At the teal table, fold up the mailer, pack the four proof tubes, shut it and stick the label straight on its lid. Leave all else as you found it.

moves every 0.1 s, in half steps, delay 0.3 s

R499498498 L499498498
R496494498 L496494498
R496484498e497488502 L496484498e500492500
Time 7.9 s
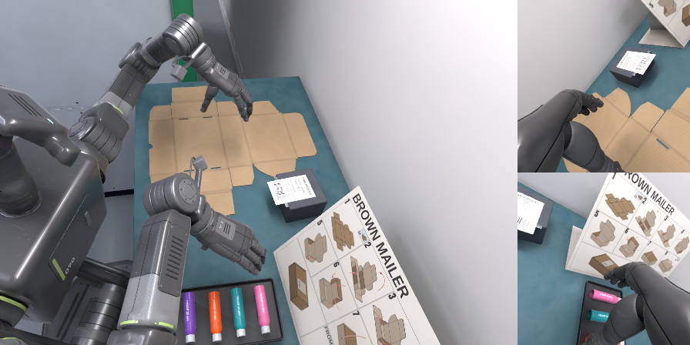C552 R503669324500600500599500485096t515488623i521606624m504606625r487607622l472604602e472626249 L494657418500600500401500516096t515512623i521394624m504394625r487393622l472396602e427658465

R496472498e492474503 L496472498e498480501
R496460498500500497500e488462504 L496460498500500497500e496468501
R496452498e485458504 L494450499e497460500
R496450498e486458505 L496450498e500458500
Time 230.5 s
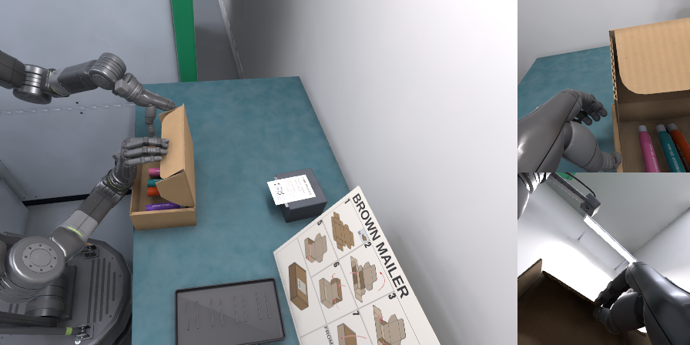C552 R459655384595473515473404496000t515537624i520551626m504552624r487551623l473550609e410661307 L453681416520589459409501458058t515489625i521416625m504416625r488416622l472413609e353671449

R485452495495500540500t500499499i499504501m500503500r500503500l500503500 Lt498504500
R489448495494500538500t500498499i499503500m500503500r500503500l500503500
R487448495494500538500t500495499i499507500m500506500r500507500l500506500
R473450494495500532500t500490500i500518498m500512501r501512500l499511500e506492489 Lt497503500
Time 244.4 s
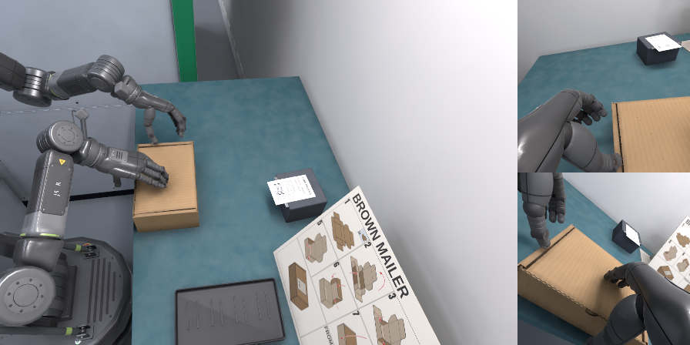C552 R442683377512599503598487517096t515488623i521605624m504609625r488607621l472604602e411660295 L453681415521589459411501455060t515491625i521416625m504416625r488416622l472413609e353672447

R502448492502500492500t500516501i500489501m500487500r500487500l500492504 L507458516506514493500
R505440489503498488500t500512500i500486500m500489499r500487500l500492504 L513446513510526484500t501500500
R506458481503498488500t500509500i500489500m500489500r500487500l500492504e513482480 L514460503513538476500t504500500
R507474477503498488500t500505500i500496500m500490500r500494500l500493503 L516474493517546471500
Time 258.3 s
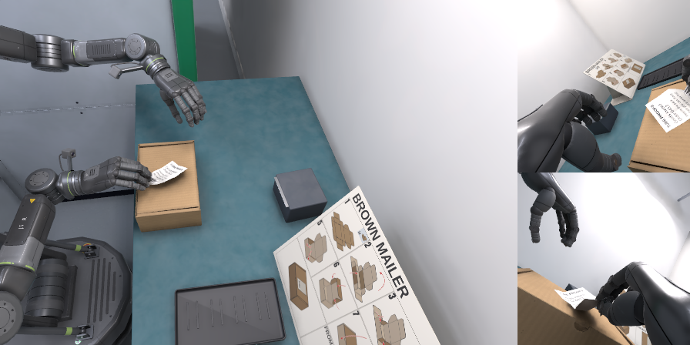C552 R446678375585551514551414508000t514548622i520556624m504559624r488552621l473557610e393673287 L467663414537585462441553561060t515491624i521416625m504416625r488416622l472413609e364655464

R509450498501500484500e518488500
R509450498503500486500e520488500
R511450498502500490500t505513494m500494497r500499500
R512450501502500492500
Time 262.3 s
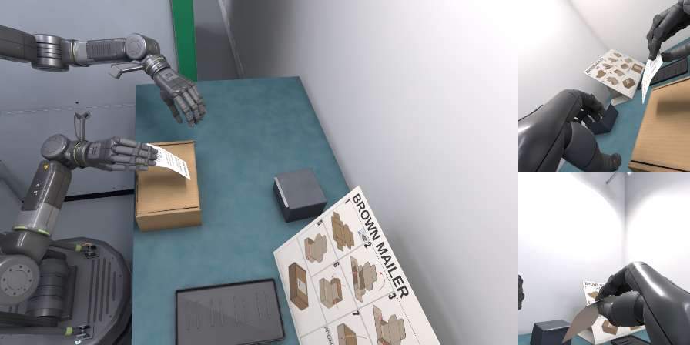C552 R453657377595530509530418452005t514549622i521556624m502582623r488583623l474585609e392675307 L467663414537585462441553561060t515491624i521416625m504416625r488416622l472413609e364655464

R500500500527512500500e499494533
R498500500516508500500
hold
R498498498
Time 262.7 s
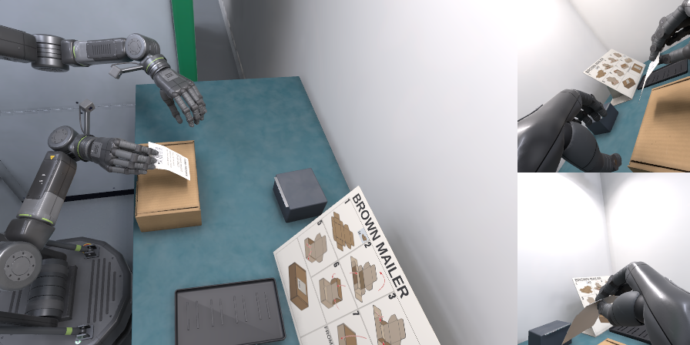C552 R453657378596528505524428435005t514549622i521556624m502582623r488583623l474585609e390675315 L467663414537585462441553561060t515491624i521416625m504416625r488416622l472413609e364655464

hold
hold
R493518496
R489536495
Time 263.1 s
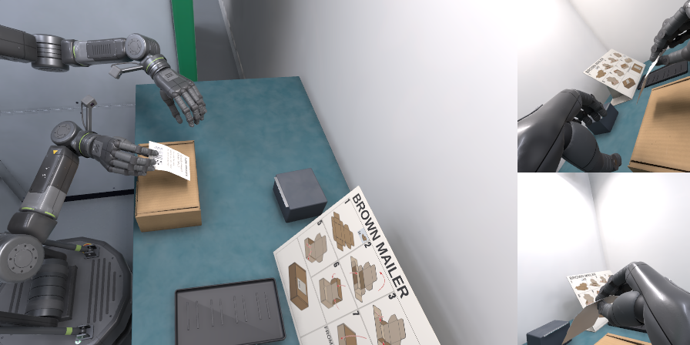C552 R453658378596527503521433429005t514549622i521556624m502582623r488583623l474585609e390674317 L467663414537585462441553561060t515491624i521416625m504416625r488416622l472413609e364654464

R485550495
R485546495
R484544497501500504500
R484540497501500506500e488506497
R486538497501500506500
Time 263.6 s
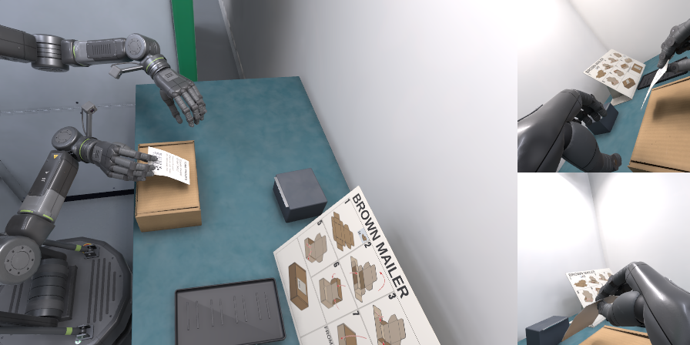C552 R452662377596527503521433429005t514549622i521556624m502582623r488583623l474585609e388676316 L467663414537585462441553561060t515491624i521416625m504416625r488416622l472413609e364655464

R489536495499500506500
R489534495499500506500
R491532496499500506500
R493520496
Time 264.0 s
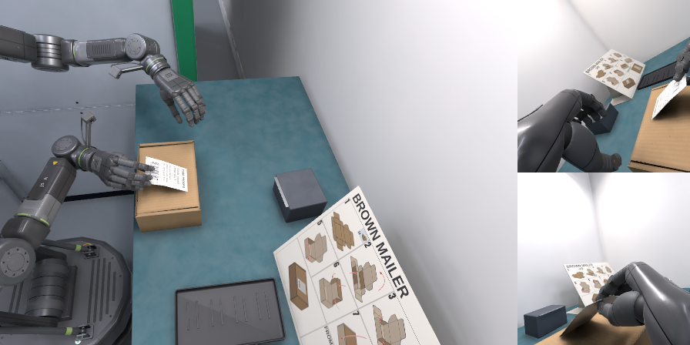C552 R449673377595530503523434429005t514549622i521556624m502582623r488583623l474585609e385677316 L467663414537585462441553561060t515491624i521416625m504416625r488416622l472413609e364655464

R497506497
hold
hold
L504506456
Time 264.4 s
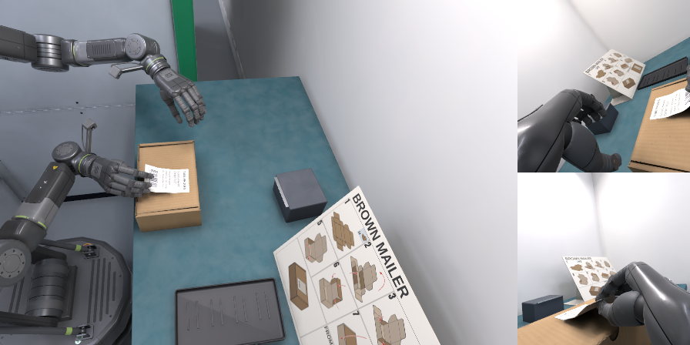C552 R447679377594533503525434429005t514549622i521556624m502582623r488583623l474585609e382678316 L467663414537585462441553561060t515491624i521416625m504416625r488416622l472413609e364655464

L507516411500498500500
L511520386
L511520386
L510520390
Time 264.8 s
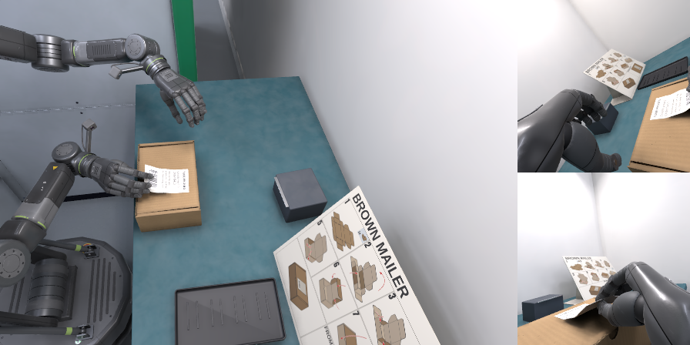C552 R447679377594533503526434429005t514549622i521556624m502582623r488583623l474585609e382678316 L467664412537585463440553560060t515491624i521416625m504416625r488416622l472413609e365655463

L509522392
L508524410500498500500
L506528428
L504534456
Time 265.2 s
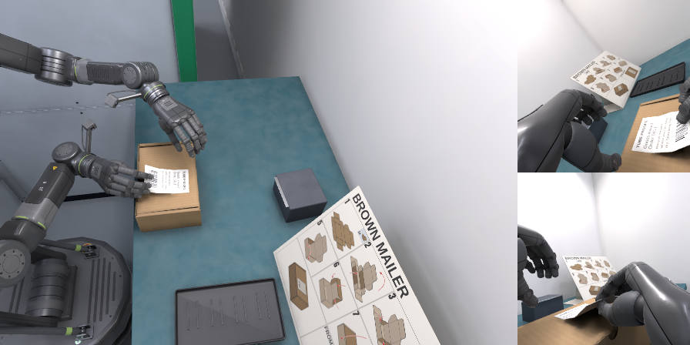C552 R447679376594533503526434429005t514549622i521556624m502582623r488583623l474585609e382678316 L470668389537585463440553560060t515491624i521416625m504416625r488416622l472413609e370660453

L502536474
L500526490
hold
L498510498
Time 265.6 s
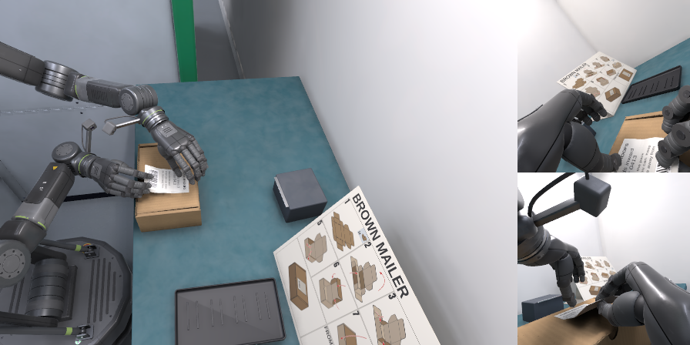C552 R447679376594533503526434429005t514549622i521556624m502582623r488583623l474585609e382678316 L472674374538585463439553560060t515491624i521416625m504416625r488416622l472413609e374663444

Lt501504500
Lt501505500
Rt500501500i499507500m500497501r500508499l500501500 Lt501506500
Rt500501500
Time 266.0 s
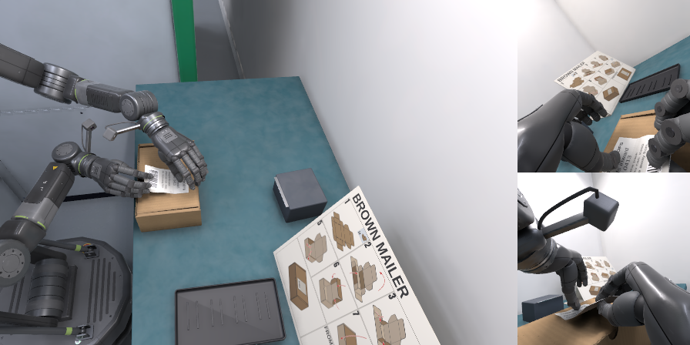C552 R447679377594533503526434429005t514549622i520556624m502582623r488583623l474585609e382678316 L472676373538585463439553559056t514487624i521416625m504416625r488416622l472413609e374664442

Rt501500500i497507500 Lt501507500
Ri497506499l500501500
Rt500500499i499507499 L498510498t502508501
Ri502507499l499502500
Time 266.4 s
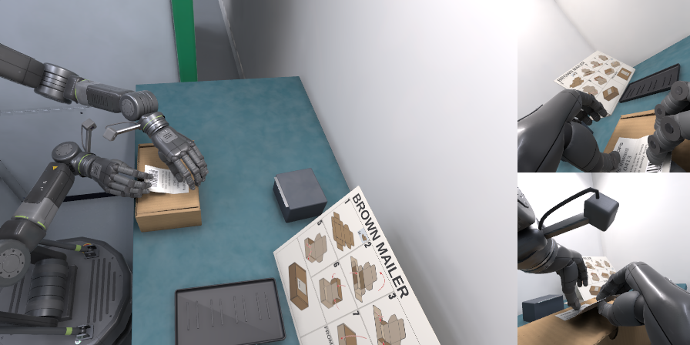C552 R447679377594533503526434429006t513549622i520560624m502580623r488589622l474586609e382678316 L472676373538585463439553559057t514488624i521416625m504416625r488416622l472413609e374664442

Rt500501500i502507500l499502500 Lt502508501
Rt500501500i501509500l499503499 Lt502509500
Ri500510500l499504499
Ri500510500 Lt502510500
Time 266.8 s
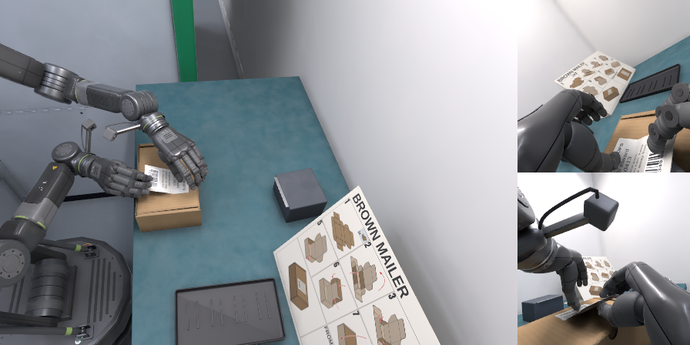C552 R447679377594533503526434429011t513548622i518568623m502579623r488591622l474588609e382678316 L472676373538585463440553559058t514488624i521416625m504416625r488416622l472413609e374664442

Ri500507500
Lt503510500
Lt503511499
R498498498
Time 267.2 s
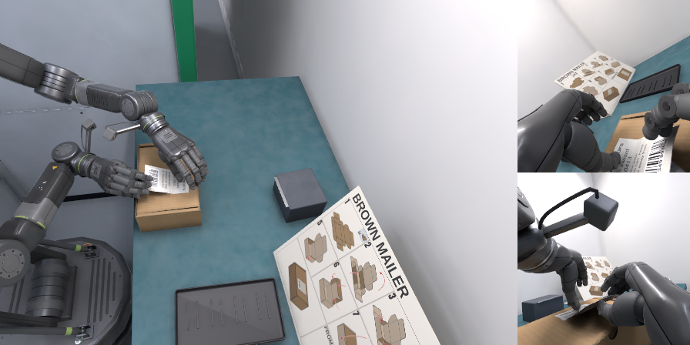C552 R447679377594533503526434429016t514548622i519580623m502579624r488591622l473591609e382678316 L472676373538585463440553559058t514489625i521416625m504416625r488416622l472413609e374664442

R491496496500500502500 Lt503511499
R482494496499500506500 Lt503511500
R475492494498500508500 Lt502511500
R471488494500500508500e479508493
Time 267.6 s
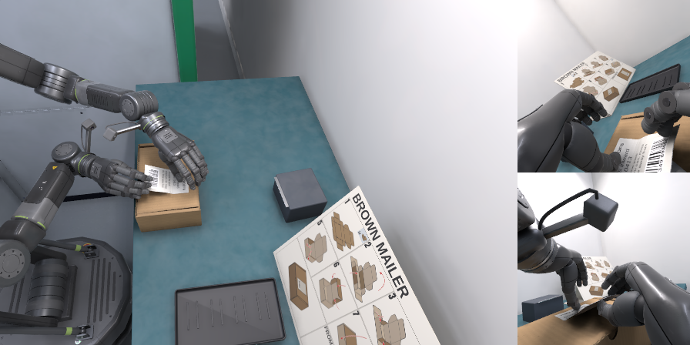C552 R447679377594533503526434429018t513548622i519584623m502579623r488591622l472592608e382678316 L472676373538585463440553559058t515489624i521416625m504416625r488416622l472413609e374664442

R467484493500500510500e475510492 Lt496509500
R462478494497500512500 Lt494508500
R470482496498500508500 Lt491506500
Lt490506500
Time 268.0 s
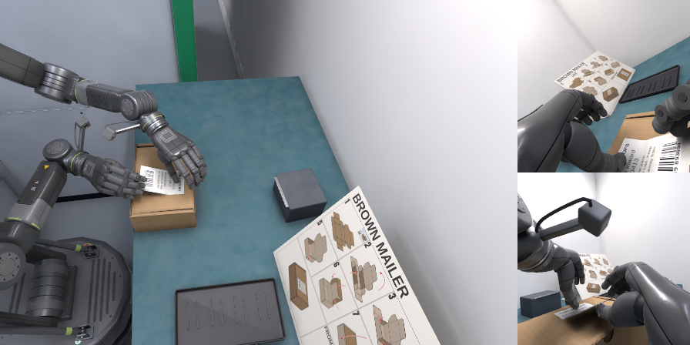C552 R443678375592539503529435430023t513544624i519584623m502579624r488591622l472592608e380679315 L471676373537585463439553559063t522494624i521416625m504416625r488416622l472413609e374664442

Lt490505499
Lt490505499
Lt490506499
hold
